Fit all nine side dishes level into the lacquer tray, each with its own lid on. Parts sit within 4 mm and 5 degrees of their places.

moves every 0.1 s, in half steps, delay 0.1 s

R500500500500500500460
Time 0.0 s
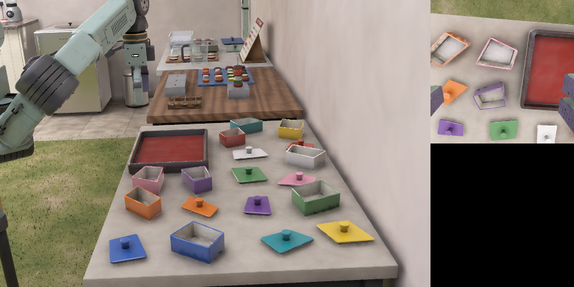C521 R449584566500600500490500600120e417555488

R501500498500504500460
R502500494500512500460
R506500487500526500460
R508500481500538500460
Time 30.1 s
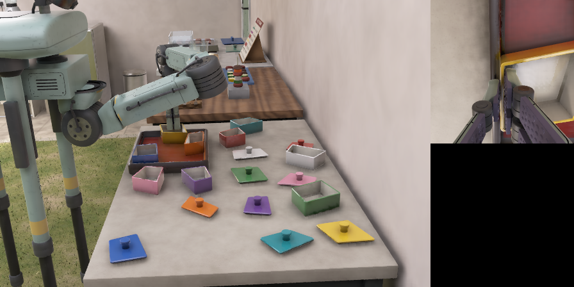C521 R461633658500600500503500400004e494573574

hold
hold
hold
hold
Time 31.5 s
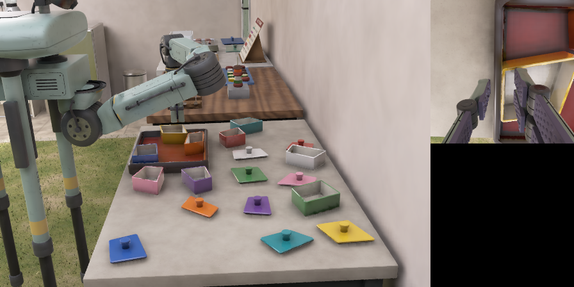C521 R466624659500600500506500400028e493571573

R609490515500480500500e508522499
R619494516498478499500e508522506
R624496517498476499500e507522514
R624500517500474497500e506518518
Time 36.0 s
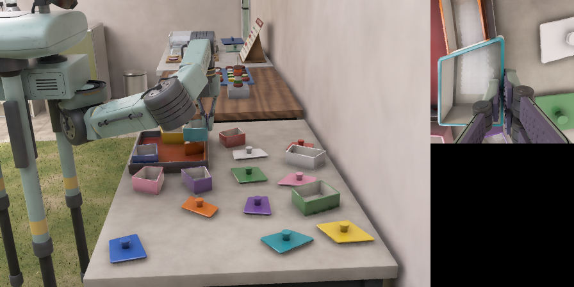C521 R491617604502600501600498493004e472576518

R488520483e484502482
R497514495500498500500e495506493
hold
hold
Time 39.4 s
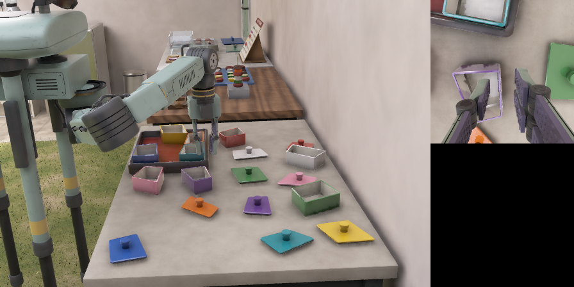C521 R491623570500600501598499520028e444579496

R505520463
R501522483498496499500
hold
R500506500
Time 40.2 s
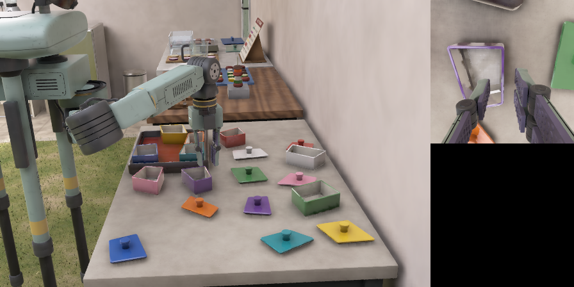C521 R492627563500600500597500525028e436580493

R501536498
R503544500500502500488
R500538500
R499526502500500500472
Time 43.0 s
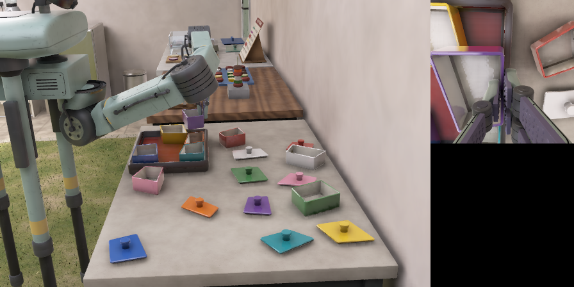C521 R487617639500600500600500504003e487568547

R499518548
R501522521
R502516504503500500500
hold
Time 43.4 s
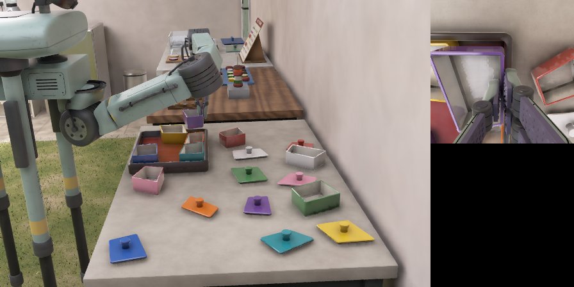C521 R487621648500600499600500502003e490568559

hold
hold
R500508500
R500518500
R500526500
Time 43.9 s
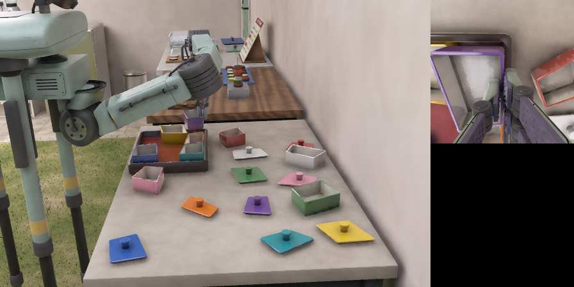C521 R487621648501600500600499502003e490569558

R500530500
R500538500
R500542500
R498536499
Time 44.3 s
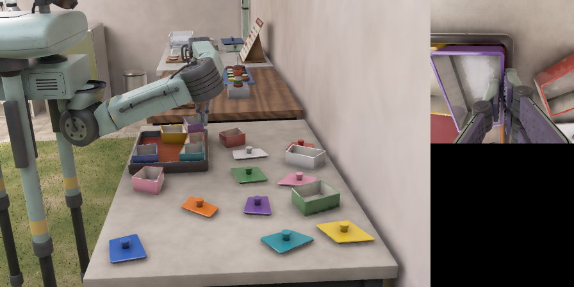C521 R487628648501600500600499502003e491572558

R500524500
hold
R500504500500500500514
hold
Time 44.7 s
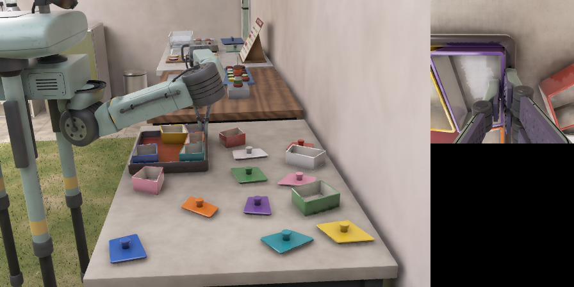C521 R487634648500600500600500502003e492574558

hold
hold
hold
hold
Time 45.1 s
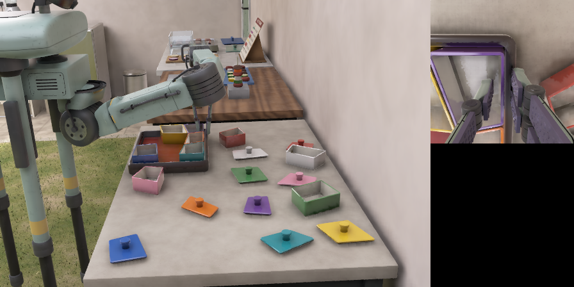C521 R487634648501600500600499502020e492574558

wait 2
R500486500
R503470500
R508456499500498500500
R520454498499496502508
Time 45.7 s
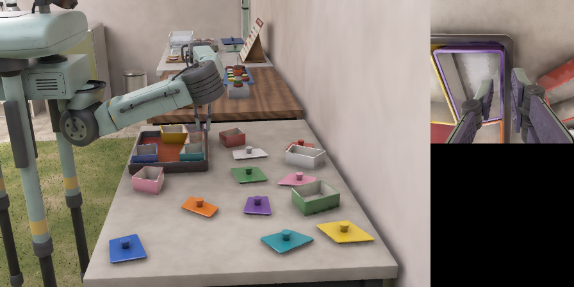C521 R487630648501600500600499503020e492573558

R550462500500488500500
R579474498500480500500
R603488497500474500500
R612498497500472500500
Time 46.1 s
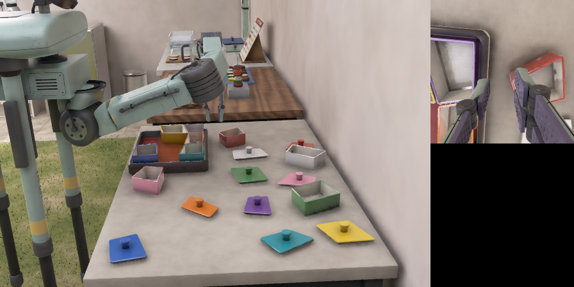C521 R499622648500600500599500513028e491572558

R605508496500474500500
R585516495498480499500
R551522498500488497500
R521526499
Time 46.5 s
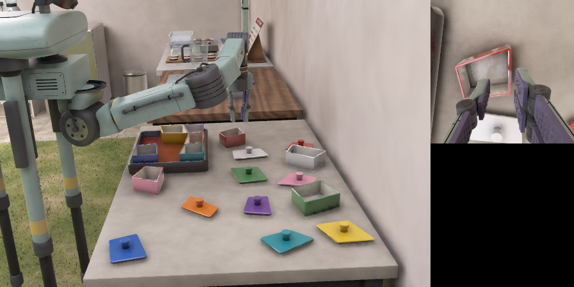C521 R519624647499600500596501529028e494577561

R506518499501498498500
hold
hold
hold
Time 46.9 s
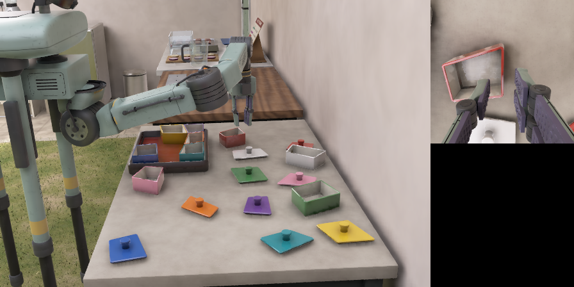C521 R520627647500600500595500531028e494579561

R502510501
R502524501
R499538502
R499542502500500500488
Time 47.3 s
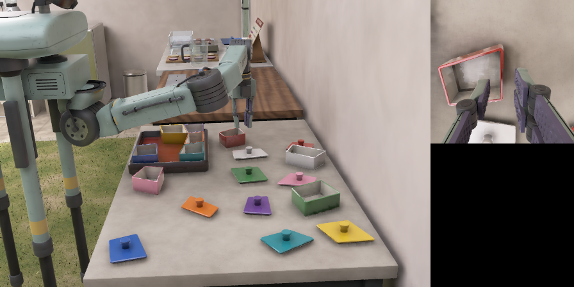C521 R520630647500600500595500531028e494580561

R500538500
R500528500500500500472
R500516500
R500506500
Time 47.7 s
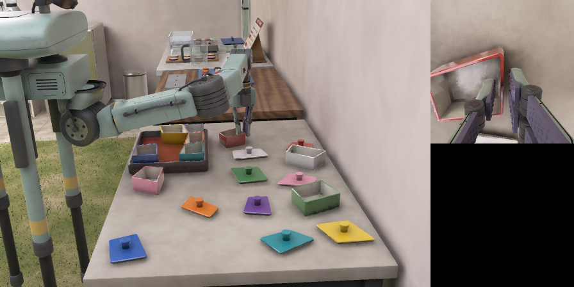C521 R520637647500600500595500530011e495583560

hold
hold
R500486500
R498468499
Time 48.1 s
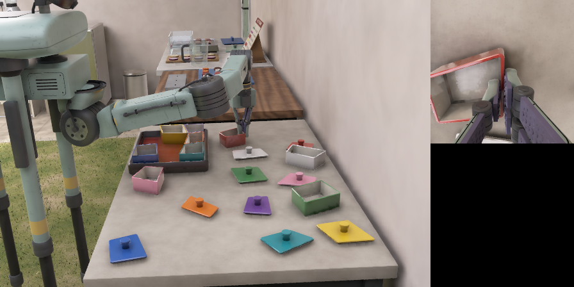C521 R520638647500600500595500530004e495583560

R490444500500506500500
R477428496500516500500
R454426496500534500500
R431436492499550502500
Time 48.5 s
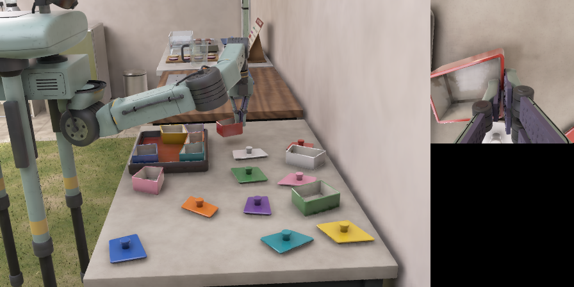C521 R517626646500600501597499523003e494578560

R414454491499562502500
R405468489499568502500
R402482489499570502500e485476480
R401488488499572502500e493492484
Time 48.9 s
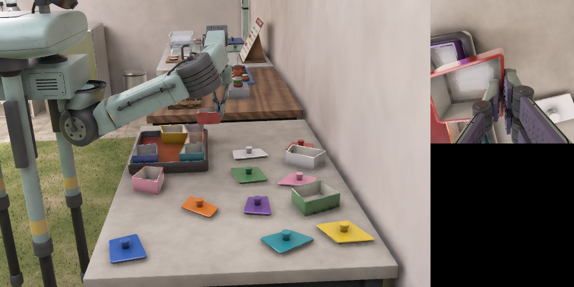C521 R499617645501600500598499478003e489568556

R402496489500570503500e499504489
R400498490500572503500e496498492
R401500488499572502500e498498499
R401500488499572502500e502500507
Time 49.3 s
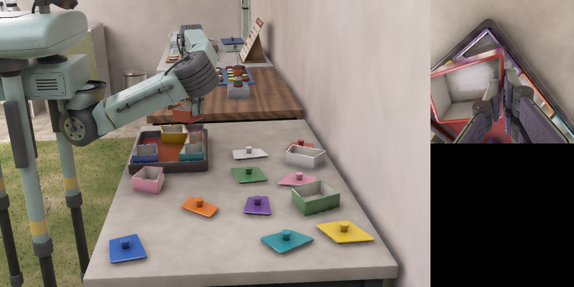C521 R479616643501600500575500434003e488567553

R401500491500570503500e507506511
R401502491500570503500e507506519
R404504491500570503500e506502524
R404506491500568500500e509502533
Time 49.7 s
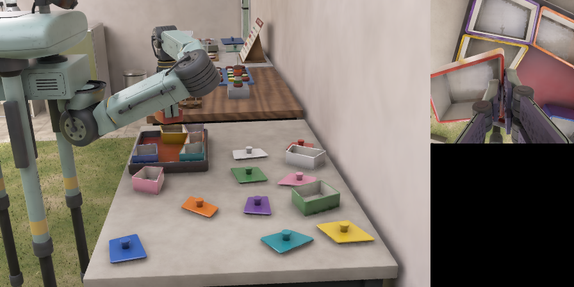C521 R458616640500600500533500405003e488566555

R418510492500558500500e509502533
R437514495500546503500e510510532
R461518497500530503500e509512520
R478520498500516503500e505510509
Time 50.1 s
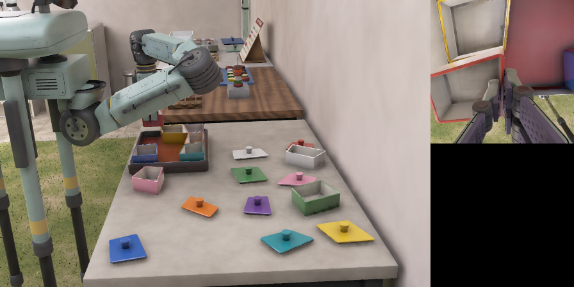C521 R443619639500600500495500400003e490566562

Re502504501
R497504500500502500500
hold
hold
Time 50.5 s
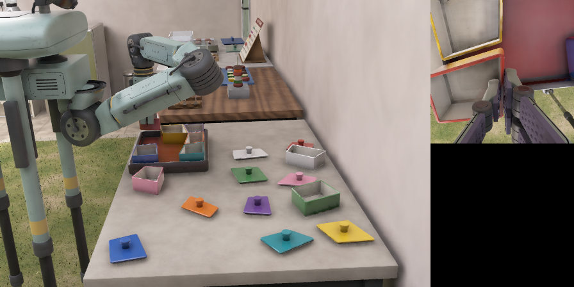C521 R441621638500600499490499400003e491567563

R502508501
R503516503
R502524501
R500530500
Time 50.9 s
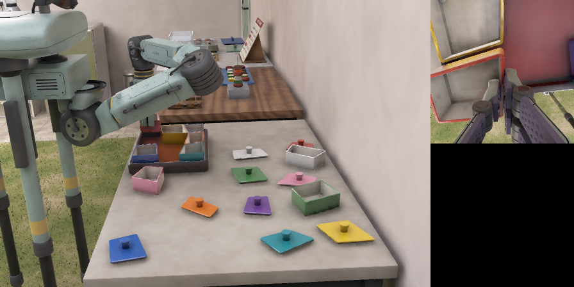C521 R441623639500600499490499400003e491568564

R500538500
R499544502
R500536500e509520502
R500524500
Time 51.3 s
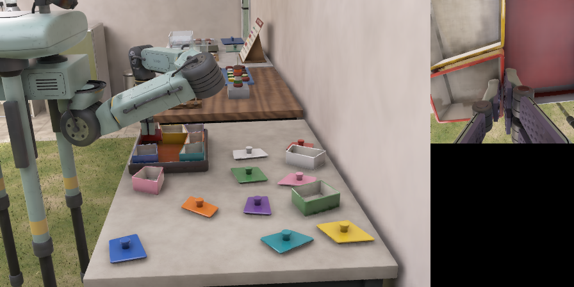C521 R441632639500600499491499400003e492570564

R500512500
R500504500501500498514
R500500500
hold
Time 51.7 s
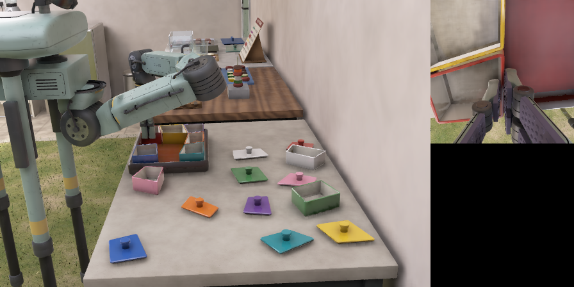C521 R441634639501600500490500400006e492572565

hold
hold
hold
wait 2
R500488500
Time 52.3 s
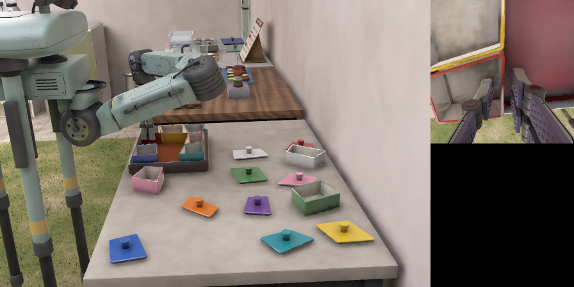C521 R441634639501600500491500400020e492572564

R500474500
R507462498
R515460494499502502508
R536466485499506502500
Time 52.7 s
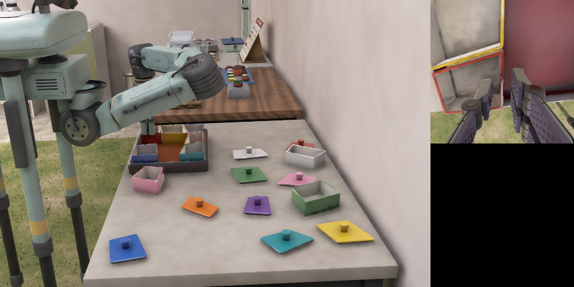C521 R442628639501600500490500400020e492570563

R559474476500508500500
R583482465500512500500e493528424
R600488458500514500500e488534417
R609494456500516500500e484536416
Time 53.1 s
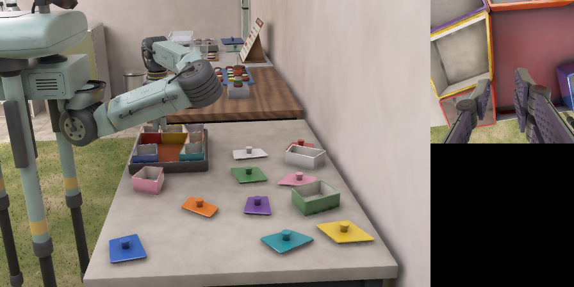C521 R456623633500600500484500401028e490572552

R611498454498516499500e482532428
R611500454498516499500e474512434
R614500454498516499500e464486437
R612500453500516497500
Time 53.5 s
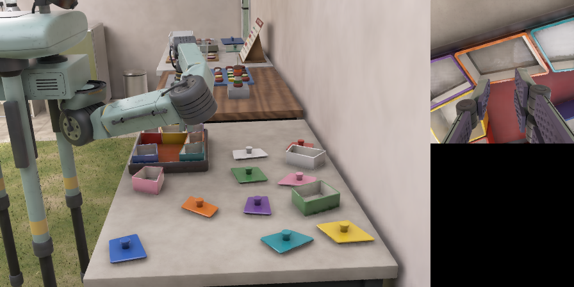C521 R479622623499600500472500404028e486579536

R611500454500516497500
R611500454500516497500
R614500454498516499500
R615500452498516499500
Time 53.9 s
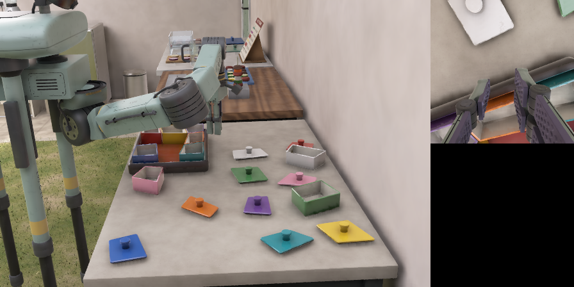C521 R501622613499600500462500408028e481578528

R615502455500516497500
R612502455500516497500e506512502
R612502455498516499500e504490511
R612502455498516499500e503476518
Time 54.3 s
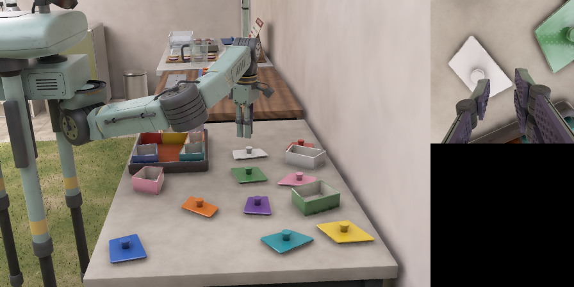C521 R525622604499600500451500413028e481580527

R612500455500516497500
R609502456500516497500
R606508460500514497500
R592512464500510497500
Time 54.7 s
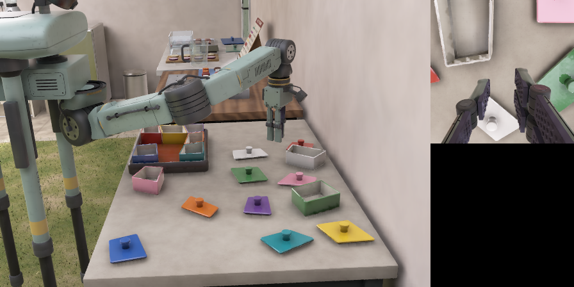C521 R547623594498600500442499419028e483578531

R571514473500506497500
R544518485
R521522497
R507516501
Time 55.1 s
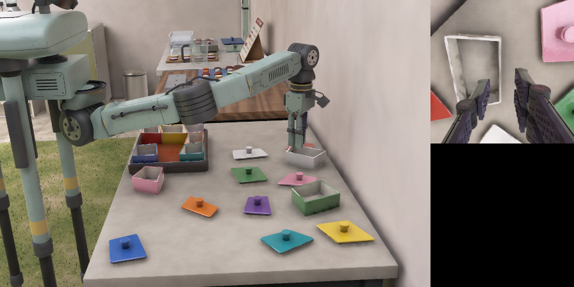C521 R560626589499600500439500421028e487580538

hold
hold
hold
R499510502
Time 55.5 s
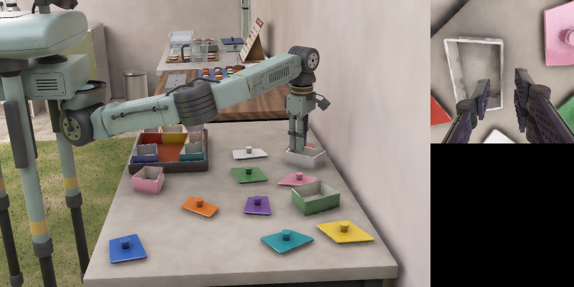C521 R560627589499600500439500421028e487581538

R499522502500502500500
R502536501
R502544501500502500488
R500540500
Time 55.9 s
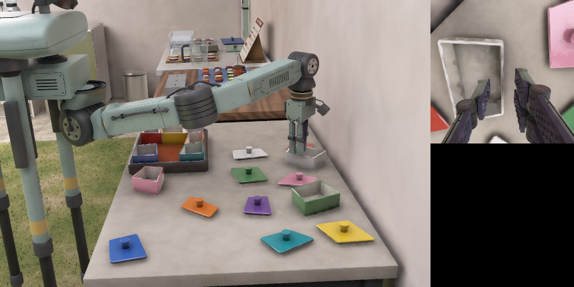C521 R560632589500600500438500422028e487583537

R500526500500500500473
R500514500
hold
R500502500
